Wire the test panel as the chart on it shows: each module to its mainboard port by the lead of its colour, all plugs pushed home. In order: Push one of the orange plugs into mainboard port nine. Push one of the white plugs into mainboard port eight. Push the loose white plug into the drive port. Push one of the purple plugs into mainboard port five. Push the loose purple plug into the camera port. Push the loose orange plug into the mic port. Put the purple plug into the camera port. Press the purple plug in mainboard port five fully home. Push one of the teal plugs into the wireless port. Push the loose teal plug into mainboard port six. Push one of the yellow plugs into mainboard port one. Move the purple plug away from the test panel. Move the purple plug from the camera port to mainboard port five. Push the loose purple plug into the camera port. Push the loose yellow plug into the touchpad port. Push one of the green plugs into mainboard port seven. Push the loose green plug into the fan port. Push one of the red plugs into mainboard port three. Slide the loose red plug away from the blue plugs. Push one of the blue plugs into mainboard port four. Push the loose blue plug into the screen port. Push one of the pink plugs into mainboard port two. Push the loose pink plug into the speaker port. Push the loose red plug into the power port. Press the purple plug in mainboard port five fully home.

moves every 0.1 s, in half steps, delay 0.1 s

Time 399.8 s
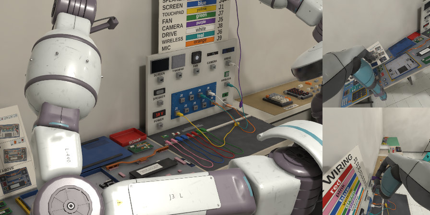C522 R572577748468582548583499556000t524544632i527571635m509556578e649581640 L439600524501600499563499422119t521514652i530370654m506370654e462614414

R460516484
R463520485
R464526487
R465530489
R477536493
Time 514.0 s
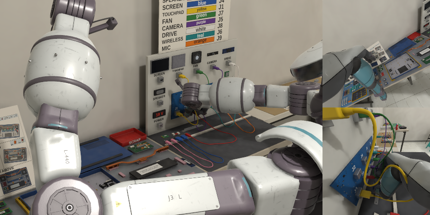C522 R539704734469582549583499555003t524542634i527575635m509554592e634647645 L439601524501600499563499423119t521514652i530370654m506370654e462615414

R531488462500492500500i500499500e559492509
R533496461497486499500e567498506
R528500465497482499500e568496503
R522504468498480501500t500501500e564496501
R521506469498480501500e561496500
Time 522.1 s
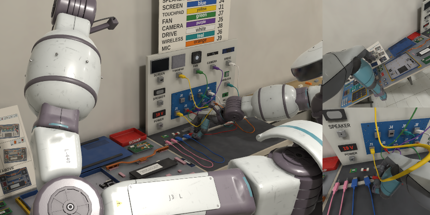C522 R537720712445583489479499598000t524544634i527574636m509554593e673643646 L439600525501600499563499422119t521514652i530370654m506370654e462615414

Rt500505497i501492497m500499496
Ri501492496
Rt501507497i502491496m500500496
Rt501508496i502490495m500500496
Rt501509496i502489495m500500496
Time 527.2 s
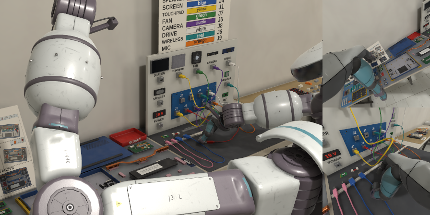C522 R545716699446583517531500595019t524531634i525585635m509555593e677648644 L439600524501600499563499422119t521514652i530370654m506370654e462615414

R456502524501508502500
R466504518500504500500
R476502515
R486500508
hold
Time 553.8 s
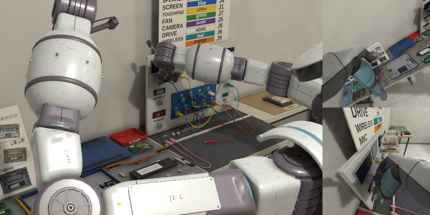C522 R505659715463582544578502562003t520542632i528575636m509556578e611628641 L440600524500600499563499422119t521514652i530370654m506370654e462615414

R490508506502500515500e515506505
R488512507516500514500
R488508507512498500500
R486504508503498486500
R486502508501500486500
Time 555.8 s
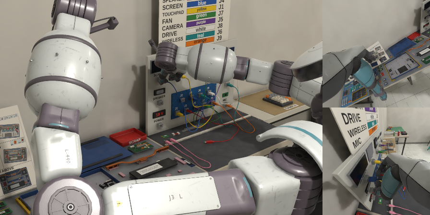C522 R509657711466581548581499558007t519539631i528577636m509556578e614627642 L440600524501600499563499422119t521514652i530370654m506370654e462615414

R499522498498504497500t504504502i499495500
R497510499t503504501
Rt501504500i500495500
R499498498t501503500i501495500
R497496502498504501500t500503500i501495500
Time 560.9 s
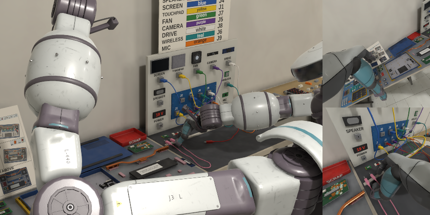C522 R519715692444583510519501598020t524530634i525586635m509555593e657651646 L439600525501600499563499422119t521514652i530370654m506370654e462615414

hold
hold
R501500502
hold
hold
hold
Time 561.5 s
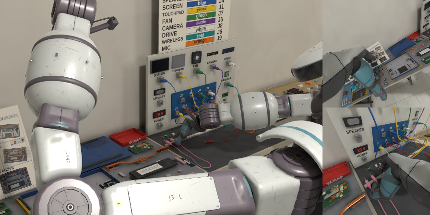C522 R519715693444582510519501598020t524530634i525586635m509555593e657651646 L439600525501600499563499422119t521514652i530370654m506370654e462615414

R492508507497498499500t500502499i500499500
R485518514496498500500t500504499i500497499m500499498
R487520513t500501500i500499500m500499500
R494516506t500502499i500498499m500500498
R502506508503500501500t500499500i500500501m500500501
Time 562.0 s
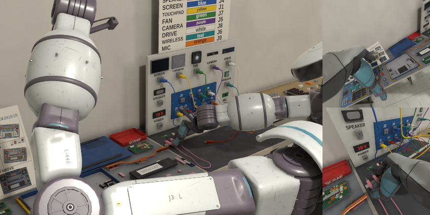C522 R517719694444583508518503598017t524532633i525584635m509554592e654653645 L439600525501600499563499423119t521514652i530370654m506370654e462615414

R508500509504502500500e503496501
R516500511506508499500e503496501
R521500511506516499500e502502499
R524502509504522500500e497506499
R524502509503526501500
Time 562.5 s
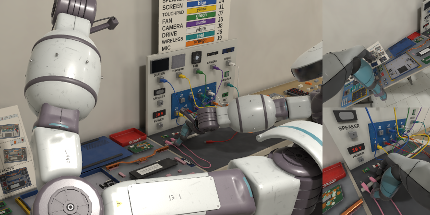C522 R521719697445582516526498596017t524532633i525584636m509554593e655653645 L439600524501600499563499422119t521514652i530370654m506370654e462615414

R527502509502530499500
R527500507503532498500i500501499
R524502504502530499500
R515502502499530498500e473504498
R502502496497530499500e458504497
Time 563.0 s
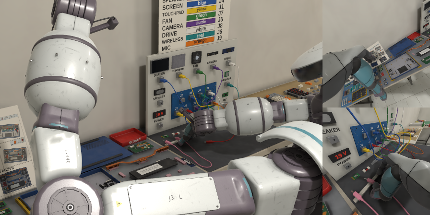C522 R528719700452582532552497586018t524532633i526585635m509554593e652656645 L439600525501600499563499422119t521514652i530370654m506370654e462615414

R492500491496530500500
R492502491497520499500
hold
R497500499500500500500
hold
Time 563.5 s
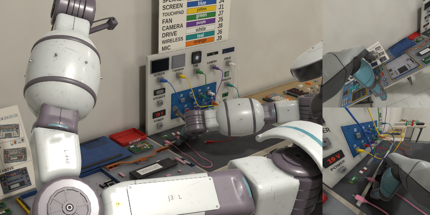C522 R527719699458582538565499576018t524532633i526585635m509554593e644657644 L439600525501600499563499422119t521514652i530370654m506370654e462615414

R500500500500502500500t500501500i500499500
R496500498500508500500t500505500i500496500
R490500495498516501500
R489500493498520501500i500496500
R489500493498522501500i500497500
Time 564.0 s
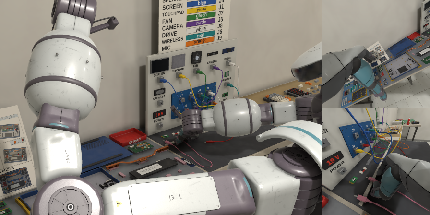C522 R526719698460582541571500570012t524536633i526582635m509554593e641658643 L439600524501600499563499423119t521514652i530370654m506370654e462615414

R487502498498524501500t500501500e450504491
R486504504498524501500t500497500i500500501e447502490
R488502507500516500500t500501499i500497499m500500498
R494502506t500499500i500499500m499500500
R498500504
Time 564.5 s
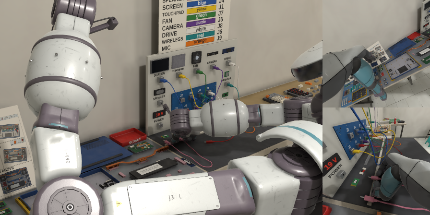C522 R523720699467582547583501556009t524537632i526578635m509554592e629660641 L439600524501600499563499422119t521514652i530370654m506370654e462615414

Rt501503499i501496499m500500498
Rt501506498i501494497m501499496
Rt501510497i502491496
Rt500510497i501492497m500500496
Rt499496502i499504503m500501504
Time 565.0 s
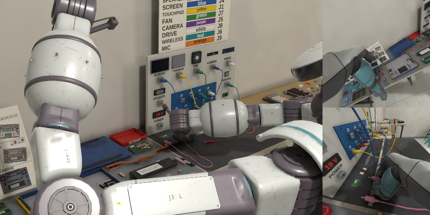C522 R523720699467582547583501556000t525543630i528571632m509553589e629660640 L439600525501600499563499422119t521514652i530370654m506370654e462615414

Rt500499501i500500501m500501503
Rt501504499i501495499m500501499
Rt501510496i501490496m500500496
Rt501510497i501491497m500500496
Rt501510497i502491497m500500496
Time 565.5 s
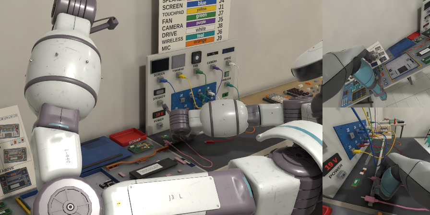C522 R523720699467582547583501556000t524544631i527571634m509554587e629660641 L439600525501600499563499422119t521514652i530370654m506370654e462615414

Rm500500496
Rt501510496i502490495m500500496
Rt501511496i501489495m500500496
hold
Rm500501497
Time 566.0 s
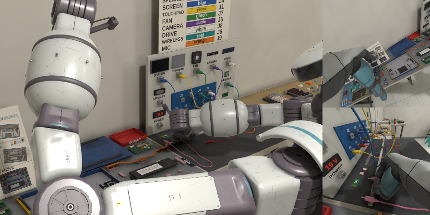C522 R523719699467582547583501556000t524544632i527570635m509554581e629660641 L439600524501600499563499422119t521514652i530370654m506370654e462615414

R500500500
hold
R500494500
R503490498
R510490489
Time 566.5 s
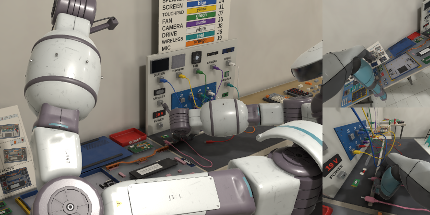C522 R523719699467582547583501556000t524544633i527570635m509555579e629660641 L439600525501600499563499422119t521514652i530370654m506370654e462615414

R516492481
R523492472
R530488465e533494508
R538480458e541490510
R543468455e546488510
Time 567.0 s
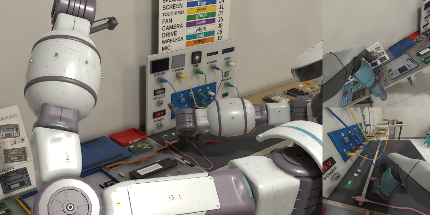C522 R530716692467582547583501556000t524544633i527570635m509555579e635659642 L439600525501600499563499422119t521514652i530370654m506370654e462615414

R548454459499502498500e546484510
R549442468e546478510
R546434486497502499500e546472510
R542428507e541466510
R537428522499502498500e534460510
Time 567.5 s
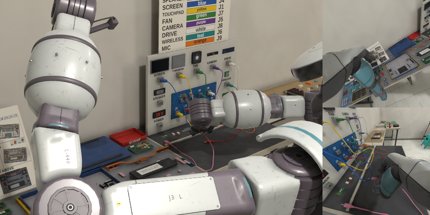C522 R543701684467582547583501556000t524544633i527570635m509555579e648654645 L439600524501600499563499422119t521514652i530370654m506370654e462615414

R531430532
R522438548500502500500
R510450562
R491472573500502500500e481478504
R472490578500502500500e464484503
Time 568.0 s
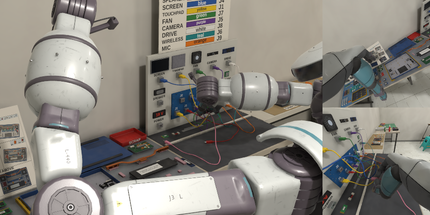C522 R548685697468582547584501554000t524544633i527570635m509555579e655645647 L440600524501600499563499422119t521514652i530370654m506370654e462615414

R460504576e449494501
R455514572502502499500e444500496
R465518570e453500496
R479522569
R486520562
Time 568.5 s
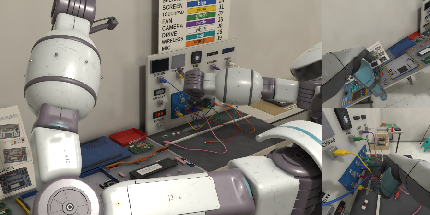C522 R538688719470583547585500553000t524544633i527570635m509555579e640644646 L439600524501600499563499422119t521514652i530370654m506370654e462615414

R484514552
R482508539
R483504529
R488500514
R496500505501500502500
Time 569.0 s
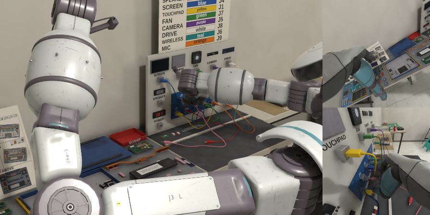C522 R534690729470583547585501553000t524544633i527570635m509555579e633644645 L439600525501600499563499423119t521514652i530370654m506370654e462615414

hold
hold
hold
hold
R497500499
R499500498
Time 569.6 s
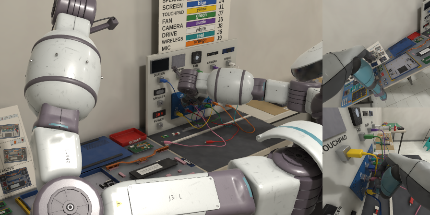C522 R534690729469582548585501553000t524544633i527570635m509555579e632645645 L439600525501600499563499422119t521514652i530370654m506370654e462615414

R499500498
hold
hold
R493496504501504502500
R489494509503508501500e470490497
R489496509503508501500
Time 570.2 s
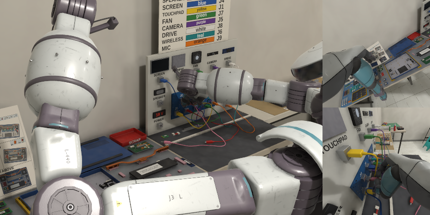C522 R533689729469582548585501552000t524544633i527570635m509555579e631645645 L440600525501600499563499422119t521514652i530370654m506370654e462615414

R492498507
R496500505500500500500
hold
R499500503
R499504503
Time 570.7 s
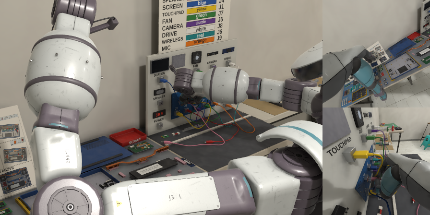C522 R532689731471581550587501549000t523544633i527570635m509555579e627643644 L440600524501600499563499422119t521514652i530370654m506370654e462615414

R499504503
R500504504
R501504502
R501504502
R501504502
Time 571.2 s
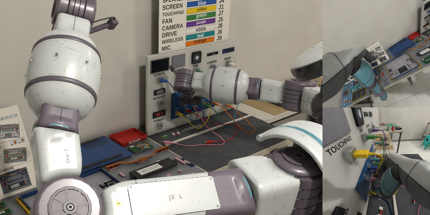C522 R532689732471581550587501549000t523544633i527570635m509555579e627644644 L439600525501600499563499422119t521514652i530370654m506370654e462615414

R501504502
R501502502
R500498500
R497498499
R496498500
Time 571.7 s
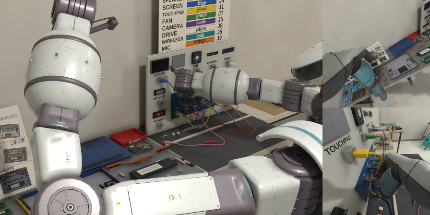C522 R532690732471581550587501549000t523544633i527570635m509555579e627644644 L439600524501600499563499422119t521514652i530370654m506370654e462615414

R497500502
R498500504
hold
hold
R498502504t503512494i503488493
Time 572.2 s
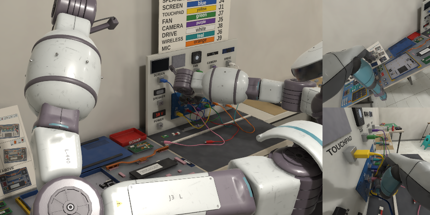C522 R532689732471581550587501549000t523544633i527570635m509555579e627644644 L440600524501600499563499422119t521514652i530370654m506370654e462615414

R498502504500498500500t504518490i504482489
R496502505t504519490i504481489
R494502509
R494502509
R492502507500498500500
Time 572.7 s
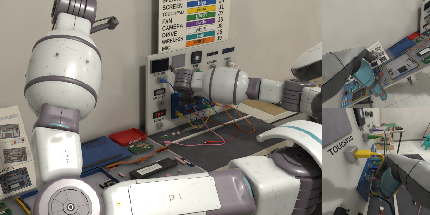C522 R531689733470581550587501550000t523545633i527570636m509555579e626644644 L440600524501600499563499422119t521514652i530370654m506370654e462615414

R495502508500496500500
R496504509500492500500
R495506510504494502500
R494506509506498506500
R490508506505508504500
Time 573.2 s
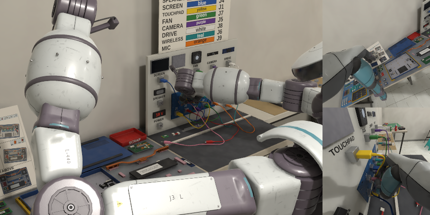C522 R531689734468580550585501553000t522545633i527570636m509555579e628644644 L440600524501600499563499422119t521514652i530370654m506370654e462615414

R487506506501514502500
R485502507492510495500
R487498510487504489500
R489502513494496494500e480484498
R493506511503492501500
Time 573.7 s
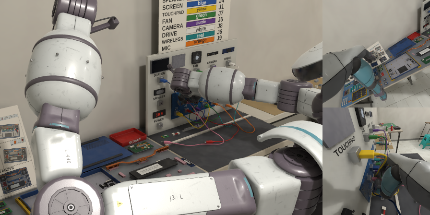C522 R530689734473583549588501547000t521545632i527571636m509555579e622643643 L440600524500600499563499422119t521514652i530370654m506370654e462615414

R495506508504494502500
hold
hold
hold
R497502502t506517492i504482489
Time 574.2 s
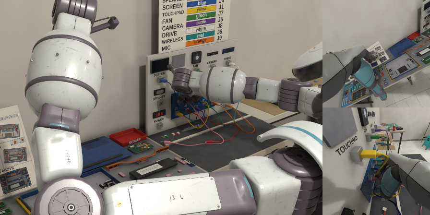C522 R530689735470581550587501550000t521545632i527571636m509555579e623643643 L440600524501600499563499423119t521514652i530370654m506370654e462615414

R498502501t504509496i502491494m500499505
R499502498t503499500i500501498m500500507
R501500497t503496501i500505499m500498510
R505496492t502495501i499506500m500499509
R511492484t502497501i500503500m499500506
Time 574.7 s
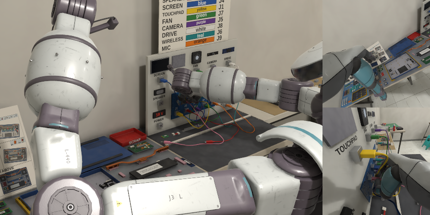C522 R530689734470581550586501550000t523544632i527573635m509554587e624643644 L439600525501600499563499423119t521514652i530370654m506370654e462615414

R521482473t500497500i499503500
R529474466t500499500i500501500m500501501
R532478460
R534486456e552494508
R541490447497498499500e563492508
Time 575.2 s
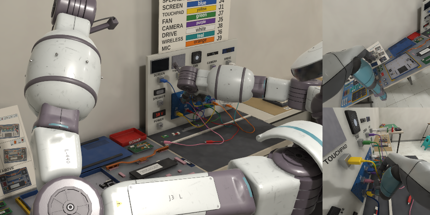C522 R537684725470581550586501550006t524540633i526577635m509554593e637642646 L440600524501600499563499422119t521514652i530370654m506370654e462615414

R544488438497492499500e572496508
R549488430499484498500e589500504
R552490424499474498500t500502500i500499500e602498502
R552494419497470499500t500505500i500495500e610496496
R548498417497470499500t500505500e601494493
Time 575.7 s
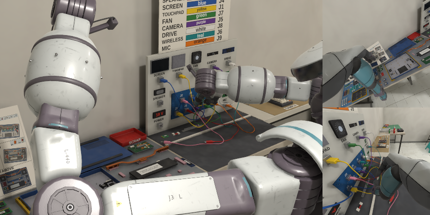C522 R548681709465581547580500560005t524540633i527577635m509554593e656642647 L439600525501600499563499422119t521514652i530370654m506370654e462615414

R533508415497468499500t500504500i501495500e587498489
R516524415497468499500t500503500i501495500e568502489
R491540424497468499500t500503500i501495500
R468554435497468499500t500503500i500495500
R449562451497470499500t500504500i500496500
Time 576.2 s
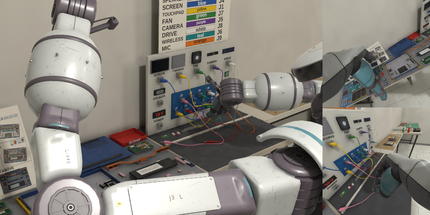C522 R554685686453582534559500580000t524546633i528569635m509554593e676642645 L440600524501600499563499422119t521514652i530370654m506370654e462615414

R442566465497470499500t500504500e483524499
R437568482498468501500t500500499e481520500
R436568499498468501500t500501499i500497499m500500499e478522499
R435566516498468501500t500498499i500501499e471524499
R434558531499468503500t500493500i499508499m499500500e474518499
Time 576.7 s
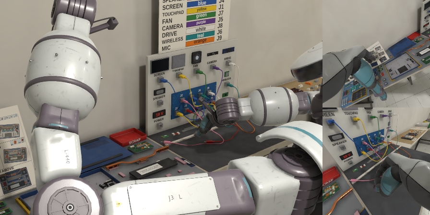C522 R536705678446583516531502595000t524548633i528566636m509554592e670650645 L439600524501600499563499422119t521514652i530370654m506370654e462615414

R437548536499468503500t500490501i498512500m500500501e472514500
R441534541501470502500t500491500i499511500m500500501e471508502
R448518541500470500500t500495500e473500502
R457508540500470500500i500502500e479494504
R467502534499478503500e483492503
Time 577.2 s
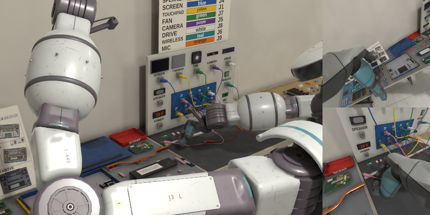C522 R520715687444583499503503600008t524538633i526579635m509554593e662651645 L439600525501600499563499422119t521514652i530370654m506370654e462615414

R476502526499486503500
R486498516501492502500
hold
R498498501
hold
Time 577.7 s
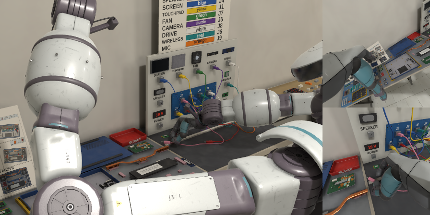C522 R515715691444583493493503600009t524537633i526579635m509554593e659651646 L439600525501600499563499422119t521514652i530370654m506370654e462615414

hold
hold
R487506498500492500500t500501500
R475510497498486501500
R475516497
R486518499
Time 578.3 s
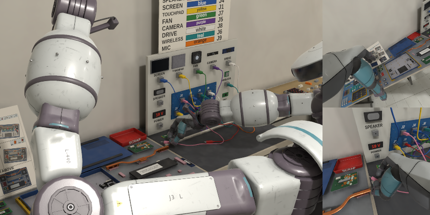C522 R512717691444582490487504599008t524538633i526579635m509554593e657651646 L439600524501600499563499423119t521514652i530370654m506370654e462615414

R493516500
R497510499
R499506498
hold
hold
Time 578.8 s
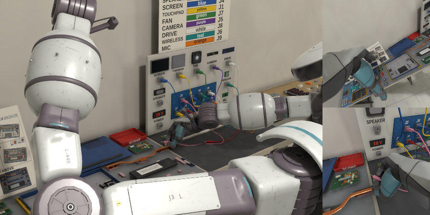C522 R510720690444582489487504599008t524538633i526579635m509554593e655653645 L439600525501600499563499422119t521514652i530370654m506370654e462615414

Rt500501500i500499500
Rt500504500i500495500
R501500502t500504500
Rt500504500i500495500
Rt500503500i501495500
Rt500498500i501495500
Rt500499499i500499500
